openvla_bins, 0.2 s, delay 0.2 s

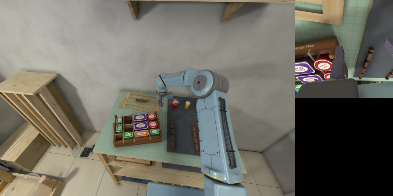R 90 38 877, -1 73 68, 99 -9 10, 64. Camera 740, 0 -73 -68

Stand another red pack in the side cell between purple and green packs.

155 120 136 128 128 128 227
